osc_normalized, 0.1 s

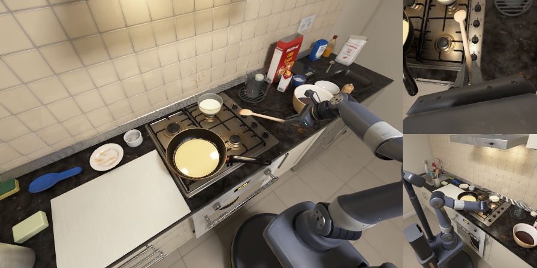R 450 -129 187, 57 18 -80, 39 -92 8, 12. Base. Camera 137 483 792, 56 -29 -78, -47 -88 -1

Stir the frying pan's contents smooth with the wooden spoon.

[0.001, -0.131, -0.069, 0.037, -0.048, -0.052, 1.00, 0.000, 0.000, 0.000]
